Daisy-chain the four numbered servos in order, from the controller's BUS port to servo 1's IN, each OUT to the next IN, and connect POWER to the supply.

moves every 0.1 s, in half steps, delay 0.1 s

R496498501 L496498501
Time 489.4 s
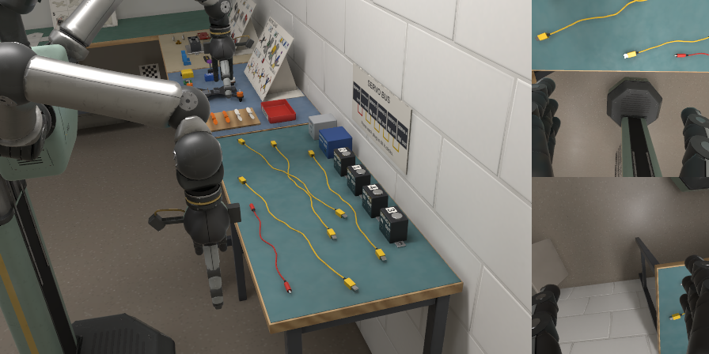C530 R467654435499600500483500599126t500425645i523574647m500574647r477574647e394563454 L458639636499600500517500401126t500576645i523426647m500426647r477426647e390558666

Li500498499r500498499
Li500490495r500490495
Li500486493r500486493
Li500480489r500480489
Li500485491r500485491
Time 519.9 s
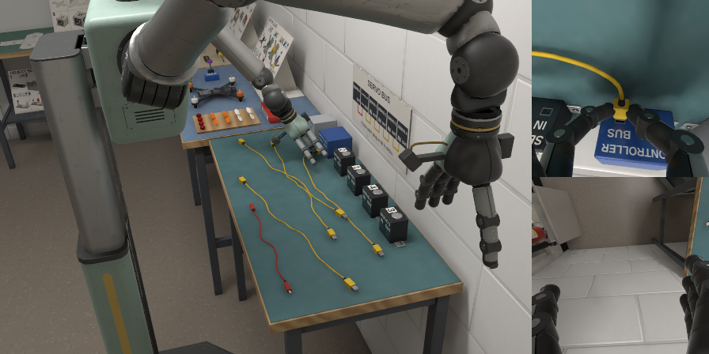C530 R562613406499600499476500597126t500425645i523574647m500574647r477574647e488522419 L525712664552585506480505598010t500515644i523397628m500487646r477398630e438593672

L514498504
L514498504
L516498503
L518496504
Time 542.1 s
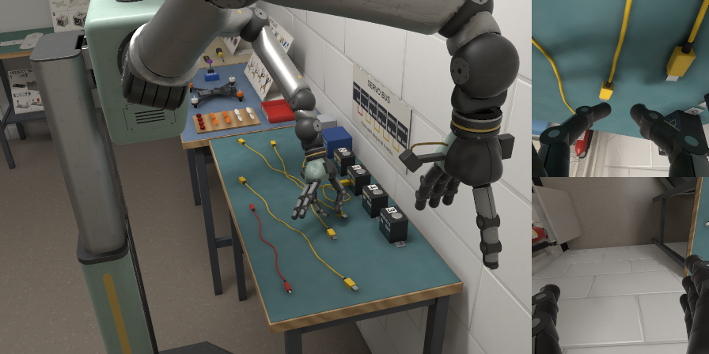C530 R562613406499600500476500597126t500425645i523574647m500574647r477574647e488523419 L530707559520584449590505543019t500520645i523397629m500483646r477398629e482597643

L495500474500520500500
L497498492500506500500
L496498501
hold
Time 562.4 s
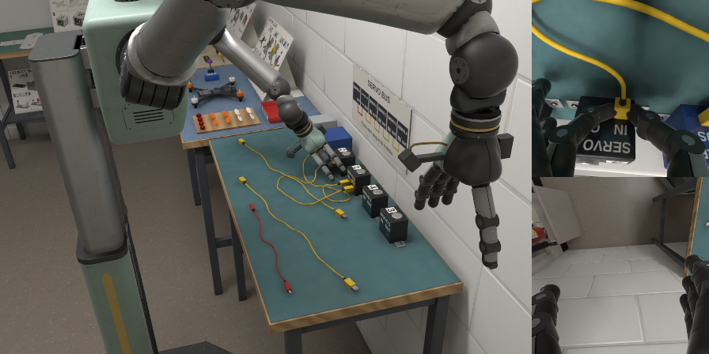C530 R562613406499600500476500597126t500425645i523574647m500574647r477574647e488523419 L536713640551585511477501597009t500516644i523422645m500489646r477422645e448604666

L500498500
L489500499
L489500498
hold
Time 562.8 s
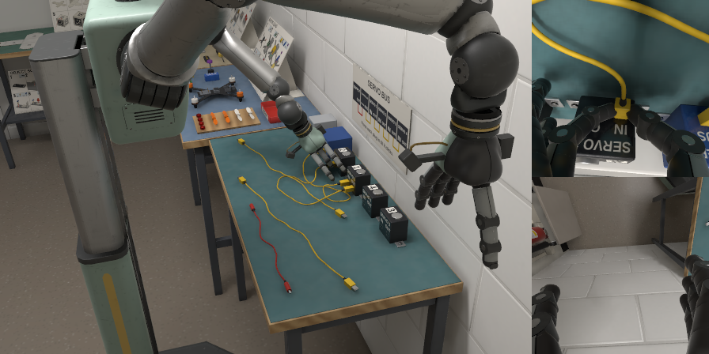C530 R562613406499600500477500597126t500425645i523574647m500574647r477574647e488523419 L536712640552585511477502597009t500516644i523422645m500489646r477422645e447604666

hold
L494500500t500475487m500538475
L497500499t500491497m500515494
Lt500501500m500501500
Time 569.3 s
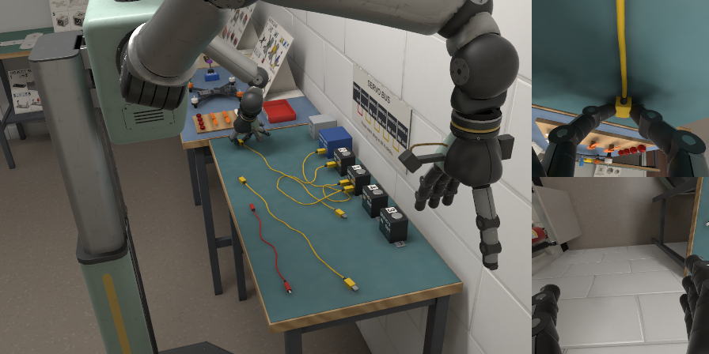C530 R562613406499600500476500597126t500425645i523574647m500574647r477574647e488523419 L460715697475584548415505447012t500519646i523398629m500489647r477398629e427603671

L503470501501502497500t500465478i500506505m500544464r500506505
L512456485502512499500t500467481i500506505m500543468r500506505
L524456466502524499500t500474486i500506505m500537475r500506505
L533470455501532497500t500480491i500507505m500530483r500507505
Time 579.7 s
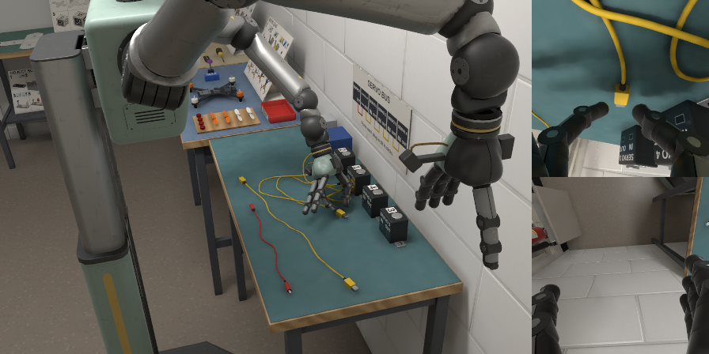C530 R562613406499600500476500597126t500425645i523574647m500574647r477574647e488523419 L538713576527584453582506556025t500522645i523397629m500480647r477397629e473604649

L499522503
L498516501
hold
Lt500501501
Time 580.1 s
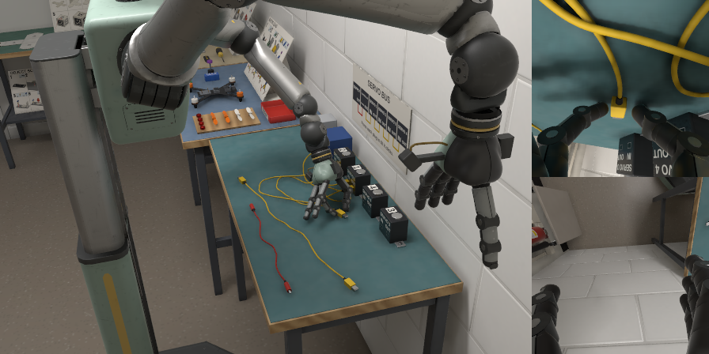C530 R562613406499600500476500597126t500425645i523574647m500574647r477574647e488522419 L538716576527584453582505557024t500521644i523397629m500480647r477397629e473607648

hold
hold
Lt500499501m500504500
L497504497t500497501m500506500
Lt500497501
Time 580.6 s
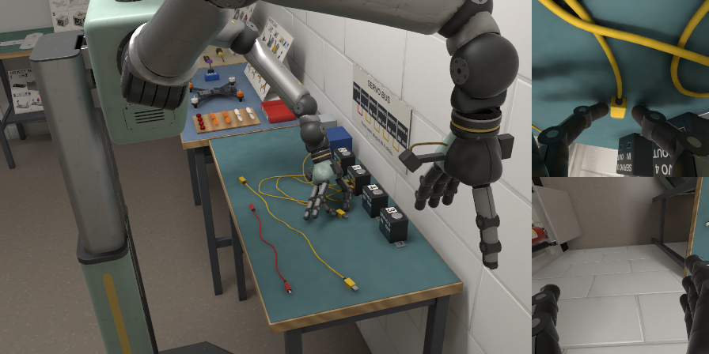C530 R562613406499600500476500597126t500425645i523574647m500574647r477574647e488523419 L538716576528584453582505557022t500521644i523397629m500481647r477397629e473607648

Lt500496501m500506500
Lt500496500m500506499
Lt500495500m500506500
Lt500499500m500501500
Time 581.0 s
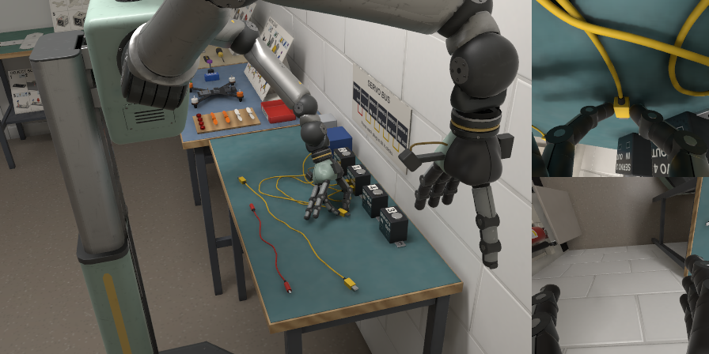C530 R562613406499600500476500597126t500425645i523574647m500574647r477574647e488523419 L539716576528584453582504557014t500519645i523397629m500487647r477397629e473607648

Lt500486495i500502501m500520491r500503503
Lt500474487i500505504m500537476r500505504
L492502496t500465479i500506505m500546463r500506505
L492486496i500506505m500544464r500506505
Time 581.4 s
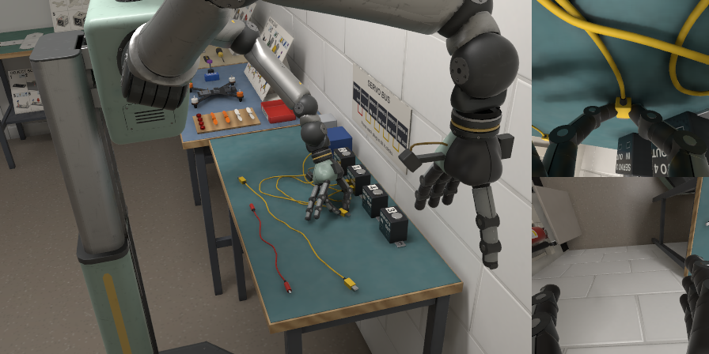C530 R562613406499600500476500597126t500425645i523574647m500574647r477574647e488523419 L539716576528584453582505557010t500518645i523400632m500490646r477401632e473607647

L495468498498498501500i500506505r500506505
L501454489498486501500t500471485i500506505m500540472r500507505
L500458481499474503500t500477489i500507505m500533479r500507505
L501472472497468503500t500482493i500507504m500525486r500507504e503498497
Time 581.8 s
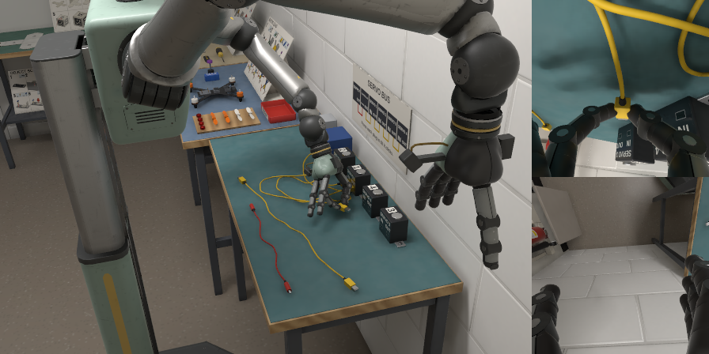C530 R562613406499600500476500597126t500425645i523574647m500574647r477574647e488522419 L538710574530584454578506562009t500516644i523407637m500490646r477408637e472605650

L502486468497464503500t500484494i500505504m500523488r500507504
L503494465497464503500i500505503r500507504
L503496467496464501500i500506503r500507504
L502496470496462501500i500503502r500507503
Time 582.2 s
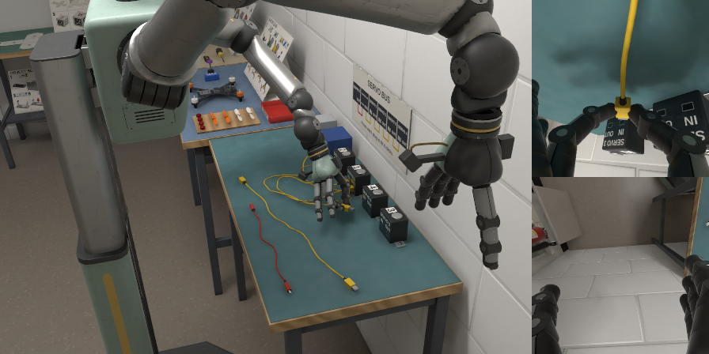C530 R562613406499600500476500597126t500425645i523574647m500574647r477574647e488522419 L540707567539584462559509580010t500517645i523414642m500490646r477416642e473606648

L502496468496462501500i500502501
L502496468498462501500t500483493i500502501r500503501
L502496468498464501500i500501500
L504496469496464501500
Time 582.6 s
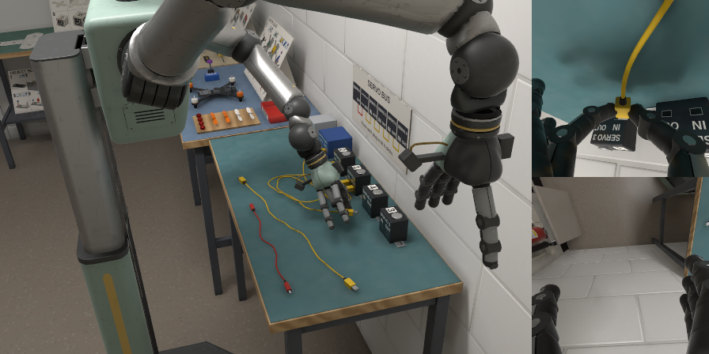C530 R562613406499600500476500597126t500425645i523574647m500574647r477574647e488522419 L541706560548584473533511594010t500517645i523418644m500490646r477422645e474612643

L503496467496462501500i500501500e517526458
L503496467496462501500i500503501
L503496467498464501500
L504498469498464501500i500503501
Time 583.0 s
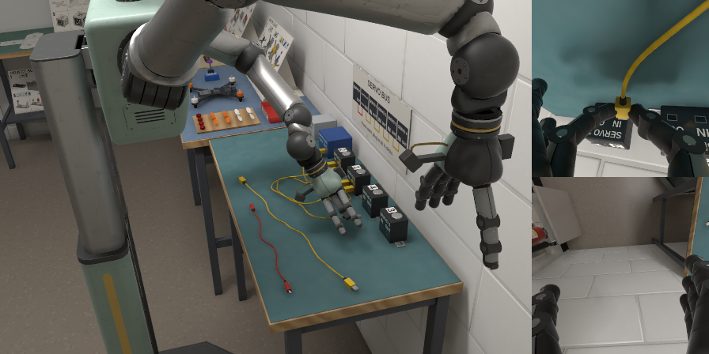C530 R562613406499600500476500597126t500425645i523574647m500574647r477574647e488522419 L543706553553583485506514599010t500517645i523420644m500490646r477422645e477618635

L509500470500464500500t500481492m500526486
L521512476506466500500t500483493m500523488
L532522483511474501500t500480491m500528485
L533528493516486503500t500481492m500526486r500501500
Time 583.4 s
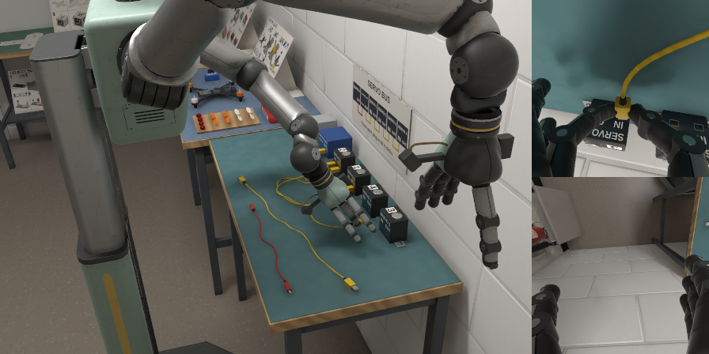C530 R562613406499600500476500597126t500425645i523574647m500574647r477574647e488522419 L547708547555584501480512597010t500517645i523422645m500489646r477422645e479627622

L531528504516496503500t500478490m500530483
L517516507509498501500t500475487m500535478
Lt500476488i500501501m500534479
L497498503500500500500t500479490m500529483r500501501
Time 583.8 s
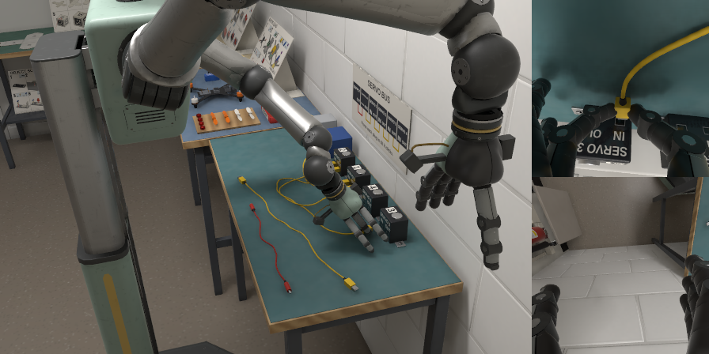C530 R562613406499600500476500597126t500425645i523574647m500574647r477574647e488522419 L552713547553584511476503597009t500517644i523422645m500490646r477423645e482629610

Lt500484493i500502501m500523488
Li500501500r500500501
hold
L504498501500506500500i500499499r500499500
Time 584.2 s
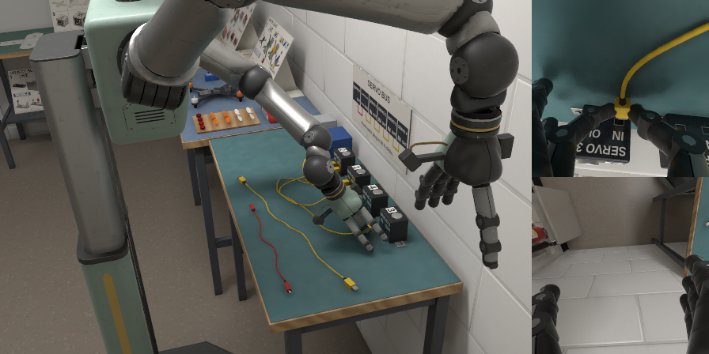C530 R562613406499600500476500597126t500425645i523574647m500574647r477574647e488522419 L552713548553584511476503597010t500517644i523424646m500489646r477423646e482629610

L510498503499510503500
L511496507499508503500
L510496505
L512498504500502500500
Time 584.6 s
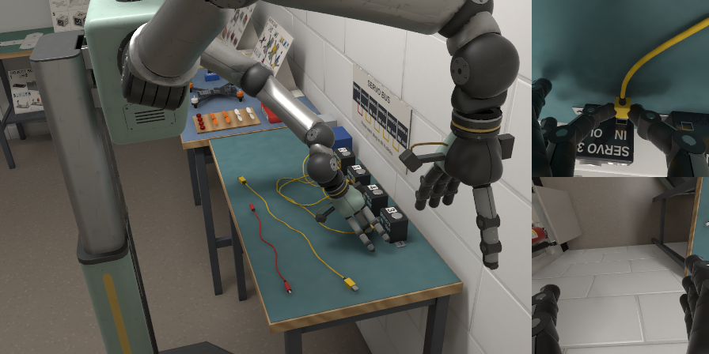C530 R562613406499600500476500597126t500425645i523574647m500574647r477574647e488522419 L554713548552585508481503598010t500517644i523423645m500489646r477423646e483627611

L514498504
L512498504
L512498504
L515498506t500482492i500499500m500526486
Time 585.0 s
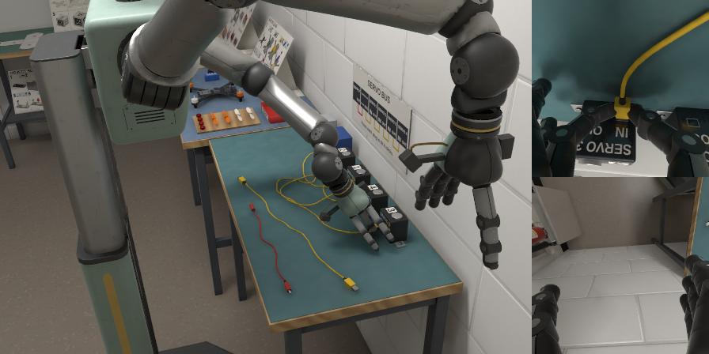C530 R562613406499600500476500597126t500425645i523574647m500574647r477574647e488522419 L557713548552585507481503598010t500517644i523423645m500489646r477423646e483626610

L518498509t500479490m500531482r500500499
L520498508t500475488m500535478
L522498507t500473485m500539473
L520498508t500470483m500542469r500499500
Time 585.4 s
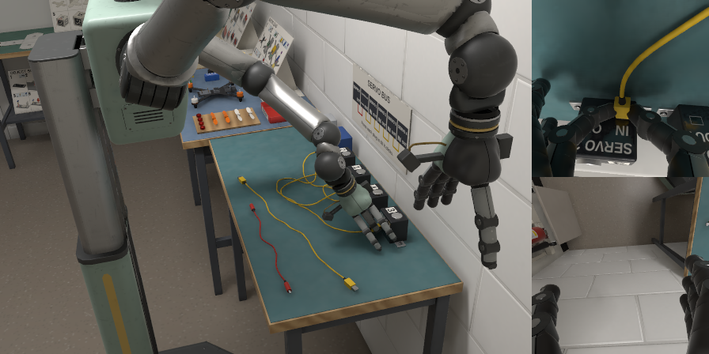C530 R561613406499600500476500597126t500425645i523574647m500574647r477574647e488522419 L559712549552585507482503598009t500516644i523422645m500489646r477423645e484626609

Lt500467480m500545464
Lm500545465
Lt500468481
hold
L501500502e506494498
